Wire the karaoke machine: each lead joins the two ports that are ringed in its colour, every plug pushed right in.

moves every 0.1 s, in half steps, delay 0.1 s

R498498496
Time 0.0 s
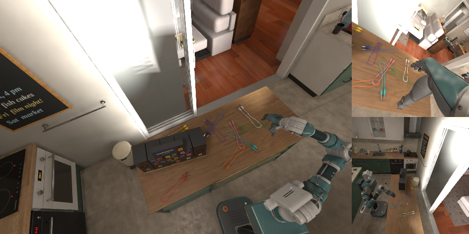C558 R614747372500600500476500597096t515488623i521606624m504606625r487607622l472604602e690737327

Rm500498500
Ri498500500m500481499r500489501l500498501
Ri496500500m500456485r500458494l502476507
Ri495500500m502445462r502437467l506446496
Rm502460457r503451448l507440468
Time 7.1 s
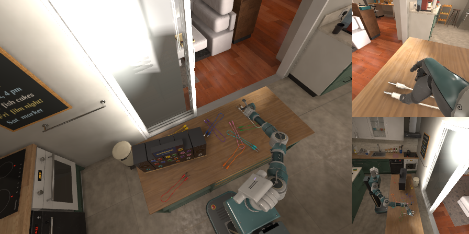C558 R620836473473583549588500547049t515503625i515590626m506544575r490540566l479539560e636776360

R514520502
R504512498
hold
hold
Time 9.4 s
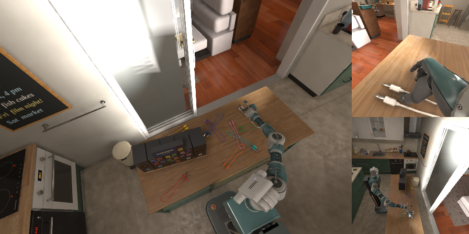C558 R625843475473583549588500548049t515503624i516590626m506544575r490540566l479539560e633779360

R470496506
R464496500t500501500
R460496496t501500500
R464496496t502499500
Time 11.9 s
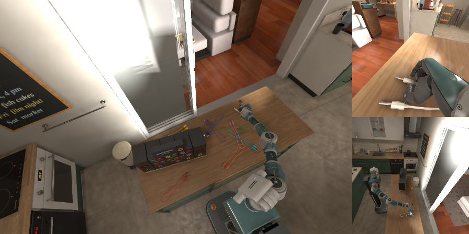C558 R615845478473583549588500548013t517527606i517565608m506544573r490540566l478539559e623781363

R499502494
Rt500499500
hold
hold
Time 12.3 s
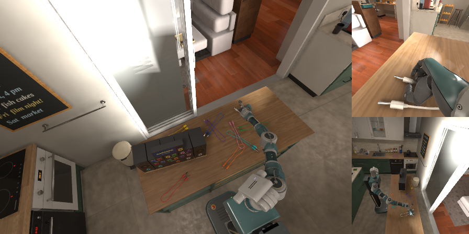C558 R615846477473583549588500548014t517526606i517567608m506544574r490540566l479539560e623782363

hold
hold
hold
R497496495
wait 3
R500500496
R499502494
R497506495
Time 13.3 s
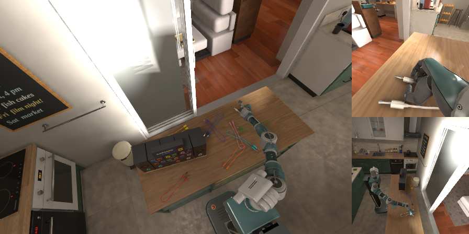C558 R615846477473583549588500548014t517526606i517567608m506544574r490540566l479539560e622782363

R499506494
R497506495
R499496494
hold
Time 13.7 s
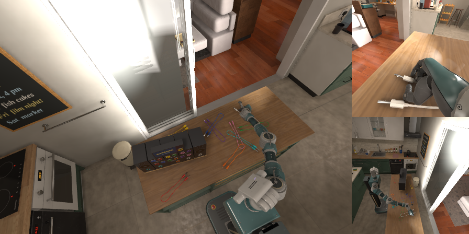C558 R615847477473583549588500548014t517526606i517567608m506544574r490540566l479539560e622782363

hold
hold
hold
Rr499500499
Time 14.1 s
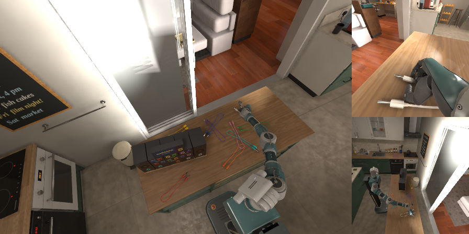C558 R615847477473583549588500548014t517526606i517567608m506544574r490540566l479539560e622782363

hold
R500500496
R500502496
R497506495
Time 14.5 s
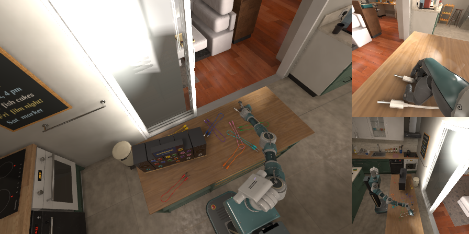C558 R615847477473583549588500548014t517526606i517567608m506543574r490540566l479539560e622782363

R499496494
R500496496r501500500l500500499
hold
hold
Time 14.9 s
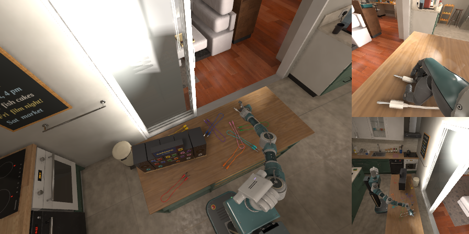C558 R615847477473583549588500548014t517526606i517567608m506544574r490540566l478539560e622782363

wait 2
R497498495t500505500i500495500
hold
Ri500495500
Rt500502500i500495500
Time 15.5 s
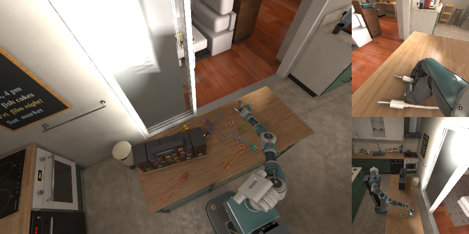C558 R615847477473583549588500548009t517529606i518564608m506544574r491540566l478539559e621782363

Ri500495500
Rt500502500i500495500
Rt500503500i501495500
Rt500501500i500499500
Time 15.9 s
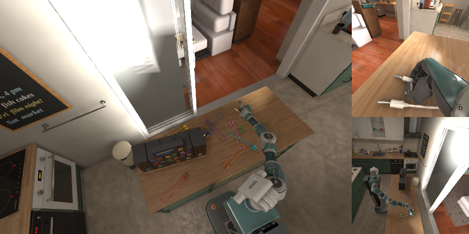C558 R615847477473583549588500548004t517532606i518559608m506543574r491540566l478539559e621782363

R499500494t501503498i501496497m500500499
R500502496t501508496i502492495m500500497r500500497l501500498
Rt501509496i502491495
R497502495t500509496i501490495m500500497r500500497l501501497
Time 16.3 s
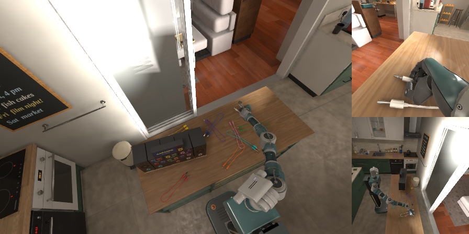C558 R615847477473583549588500548002t518533606i519557607m506544573r490540565l479539559e621782363

Rt501509496m500500497r500500497
R497502495m500500497l500500498
R497504495m500500497r500500497l500500498
hold
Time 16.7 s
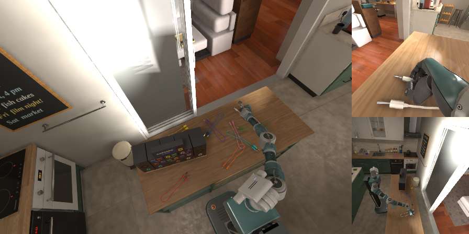C558 R615847477473583549588500548001t518534606i518557607m506544569r490540561l479540556e621782363

Rm500500497r500500497l500501498
hold
Rm500500497r499501498l500501498
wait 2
Rm500501499r500501499l500501499
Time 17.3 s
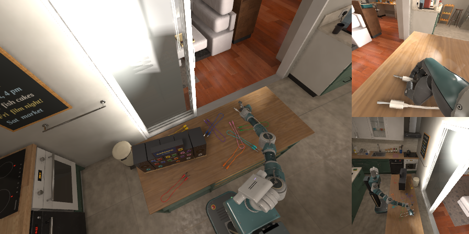C558 R615847477473583549588500548001t518534606i518557607m506544564r490541557l478541552e621783363

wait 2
R497496495t501510495i502489494r500501499
R497494495t501513493i503486492
R497486495t501514493
R499476494t501510495i502489494m500501499
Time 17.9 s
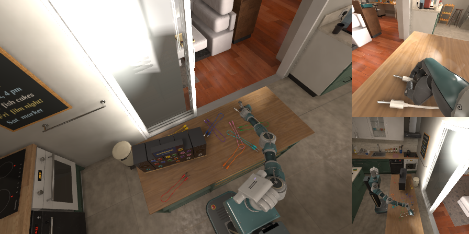C558 R615847477473583549588500548002t518534606i518557608m506545563r490542556l478542551e621782363

R502460490504498503500t500506497i501493497r500501499
R505448484504496504500
R512432474508494507500r500501500
R513418464510492511500t501506497
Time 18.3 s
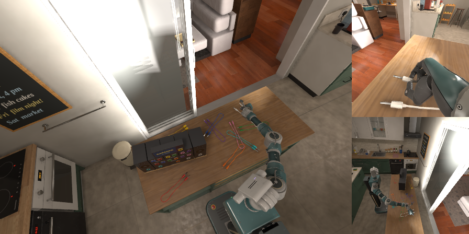C558 R615839476471582550587501550002t517534606i518557608m506546562r490543555l478542551e629779362

R517406458513490513500i502492496
R520400454513490513500t501508496i502491495
R519398453514488515500t501510495i502489494
R519396453514488515500t501511494i502488492
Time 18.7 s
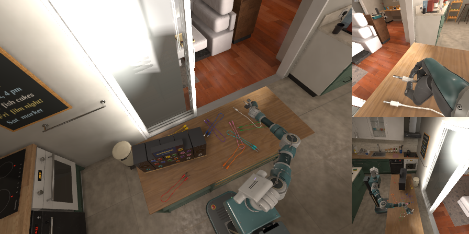C558 R619820468461574555583503555002t518534606i519557608m506546562r490543556l478542551e649771353

R519398453514488515500t502513493i503487492
R519398453514488515500t502514492i503486491
R519398453514488515500
R520398454514488515500
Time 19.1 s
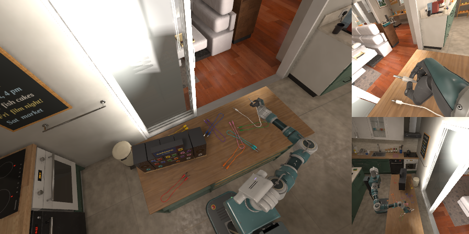C558 R623799458449563558578506562002t518534606i518557608m506546562r490543556l478542551e664764342

R520398454514488515500t502512494i503487493
R519398453514488515500t501510495i502489494
R519398453514488515500t501506497i502493496
R519398453514488515500
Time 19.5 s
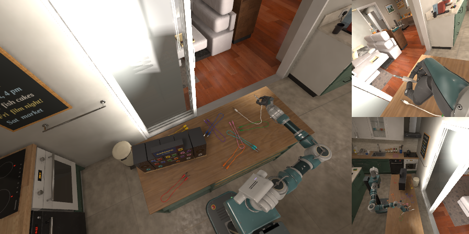C558 R627777449438551560572507569002t518534606i518557608m506546562r490543556l478542551e673759330

R520400454514490515500i501493496
R520398454514490515500
R520398454514488515500
R517398453514488515500
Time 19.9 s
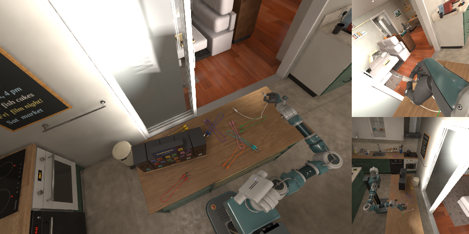C558 R631756441429538559566507574002t518534606i518557608m506546562r490543556l478542551e679755319

R519400453514488515500
R517400453514488515500e512500471
R519398453514488515500e509506478
R517398453514488515500
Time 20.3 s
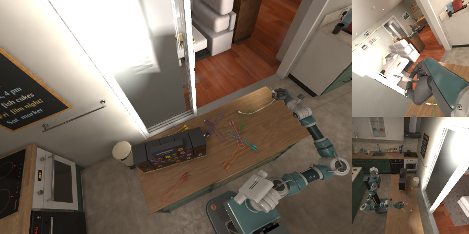C558 R634735431421524556559506580002t518534606i518557608m506546562r490543556l478542551e682754312

R518400455514490515500
R517400453514490515500
R517400453514488515500
R517400453516488514500
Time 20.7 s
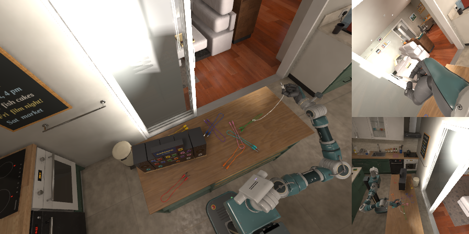C558 R638714422415510552553504585002t518534606i518557608m506546562r490543556l478542551e683755309

R515408459513490513500
R512420465513492512500
R507442474509494509500i502492496
R504462482505496506500t501508496i502491495
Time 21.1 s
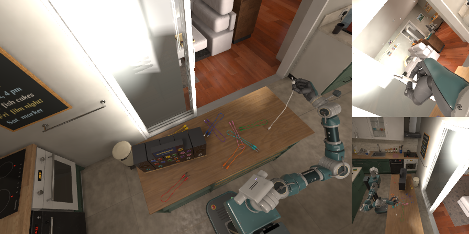C558 R641696415411498546546500589002t518534606i518557608m506546562r490543556l478542551e683755310

R502482490t500506497i501493496
hold
hold
R496498497
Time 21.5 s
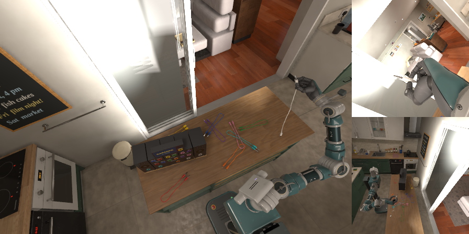C558 R642693413411496545545500589002t518534606i518557608m506546562r490543556l478542551e682755311

hold
hold
hold
R496500497
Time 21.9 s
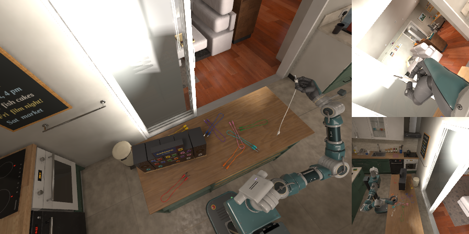C558 R642693413411496545545500589002t518534606i518557608m506546562r490543556l478542551e682755311

hold
hold
hold
hold
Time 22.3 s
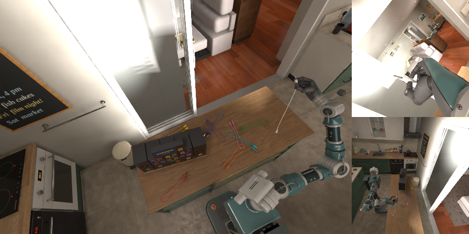C558 R642693414411496545545500589002t518534606i518557608m506546562r490543556l478542551e682755311

B499503501
B498509502
B496516503
B495523505
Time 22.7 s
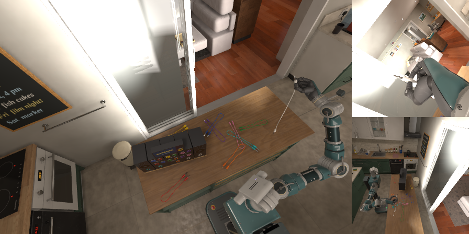C558 R640694413411495545545500589002t518534606i518557608m506546562r490543556l478542551e681755310

B493529506
B491536508
B490541509
B489547510
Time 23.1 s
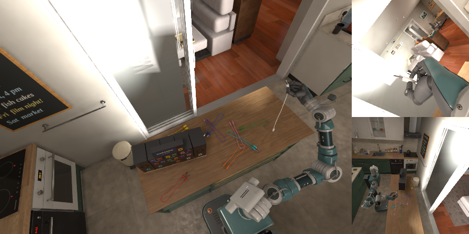C558 R626693406410496543543500590002t518534606i518557608m506546562r490543556l478542551e671755305

B487551511
B486556512
B485560514
B484565514
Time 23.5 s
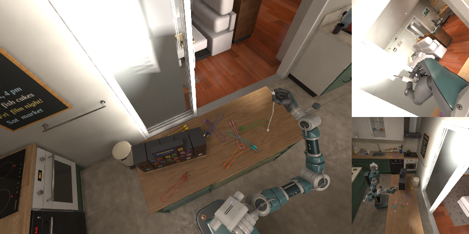C558 R604693394409496540540500591002t518534606i518557608m506546562r490543556l478542551e652755296

B483568515
B482570515
B482572516
B481574516
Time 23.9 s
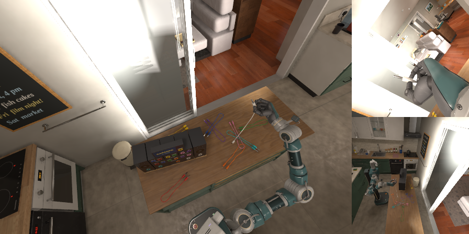C558 R575693378407496536536500593002t518534606i518557608m506546562r490543556l478542551e628755282

B481575516
B481575517
B481575517
B481574517
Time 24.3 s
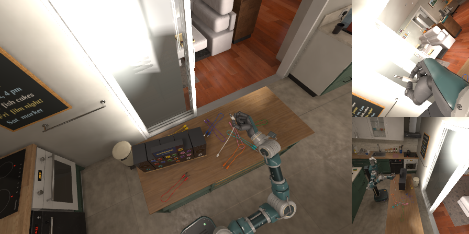C558 R544693358405496532532500595002t518534606i518557608m506546562r490543556l478542551e602755265

B482573516
B483571515
B483568514
B484565514
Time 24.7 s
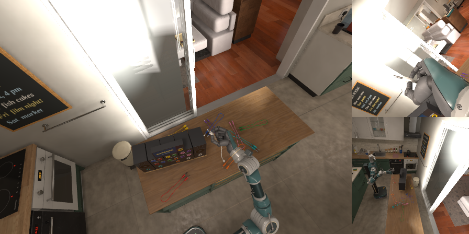C558 R515693338404496528528500596002t518534606i518557608m506546562r490543556l478542551e577755247

B484561514
B486557513
B487552512
B489548510
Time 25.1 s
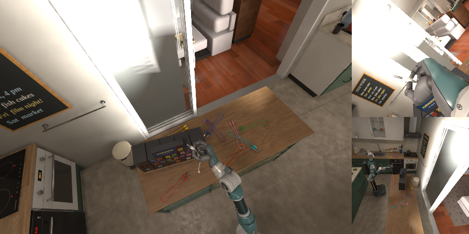C558 R491693321403496524524500597002t518534606i518557608m506546562r490543556l478542551e556755232

B489542509
B491536508
B493530507
B495524505
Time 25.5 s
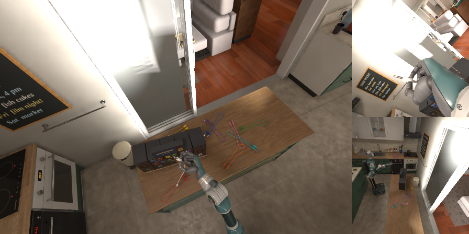C558 R476693308402496522522500598002t518534606i518557608m506546562r490543556l478542551e542755220

B496517503
Rt502506498 B497510502
hold
hold
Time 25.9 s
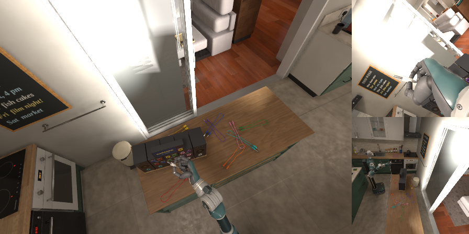C558 R470693303402496521521500598003t518534607i518557608m506546562r490543556l478542551e536755215

hold
hold
hold
hold
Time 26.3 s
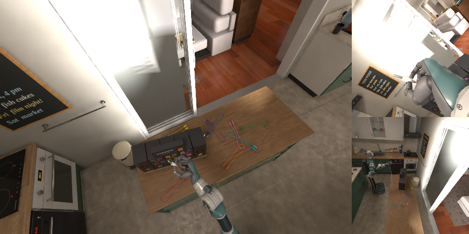C558 R471693304402496521521500598003t518533607i518557608m506546562r490543556l478542551e536755215

hold
hold
hold
hold
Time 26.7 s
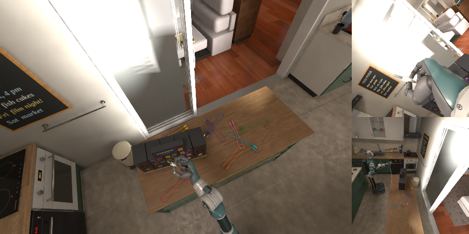C558 R471693303402496521521500598003t518533607i518557608m506546562r490543556l478542551e536755215

R496498497
R493496499
R487496502500502500500
R480496505
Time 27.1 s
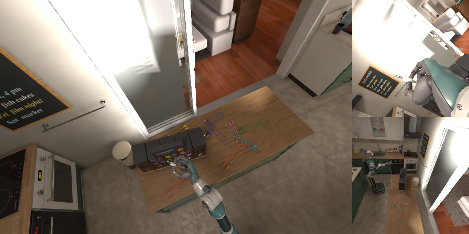C558 R470693304402496521521500598003t518533607i518557608m506546562r490543556l478542551e536754215

R472496507500502500500
R467496510500502500500
R459496512500504500500
R454496514500506500500
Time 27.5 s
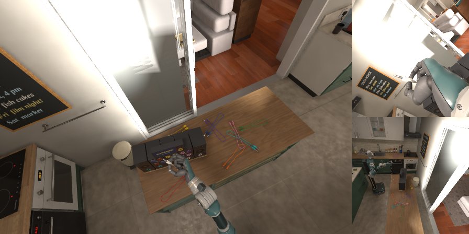C558 R465693306403495522522500597003t518533607i518557608m506546562r490543556l478542551e534754218

R445496516500506500500
R440496519500506500500
R437496521500506500500
R435494522500506500500
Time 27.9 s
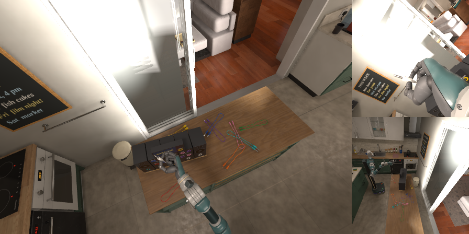C558 R453692311404496526526500596003t518533607i518557608m506546562r490543556l478542551e528753225

R434494520500506500500
R434494520500506500500
R436496519500506500500t500506496
R437496518502506499500
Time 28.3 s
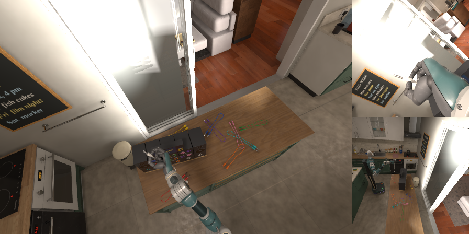C558 R440691316405496530530500595003t518533607i518557608m506546562r490543556l478542551e520752234

R441496516502506499500
R447496515500506500500
R454498512e471494517
R462498508500504500500
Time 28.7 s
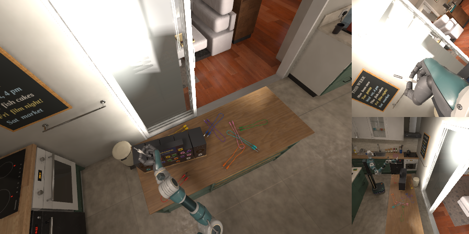C558 R429691321406496534534500594002t518534606i518557608m506546562r490543556l478542551e510751240

R471496505
R477496503
R483498502500502500500
R489498501
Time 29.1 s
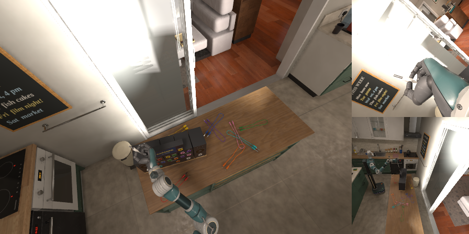C558 R423691323406496535535500594002t518534606i518557608m506546562r490543556l478542551e505750243

R495498498
hold
hold
hold
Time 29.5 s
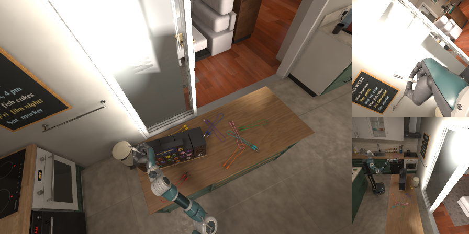C558 R422691323407496536536500593002t518534606i518557608m506546562r490543556l478542551e504750244

hold
R500500496
hold
hold
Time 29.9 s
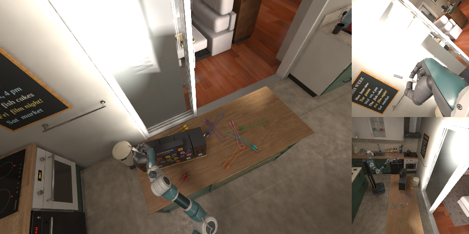C558 R422691323407496536536500593002t518534606i518557608m506546562r490543556l478542551e504750243

hold
hold
hold
hold
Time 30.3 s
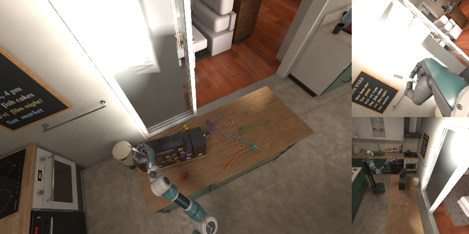C558 R422691323407496536536500593002t518534606i518557608m506546562r490543556l478542551e504750243

hold
hold
hold
hold
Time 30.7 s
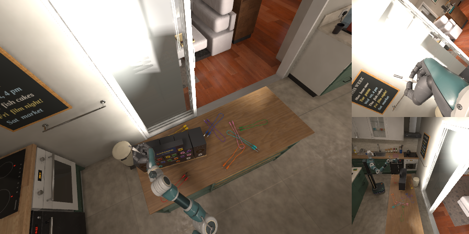C558 R422691323407496536536500593002t518534606i518557608m506546562r490543556l478542551e504750243

hold
hold
R499510494
R500528496
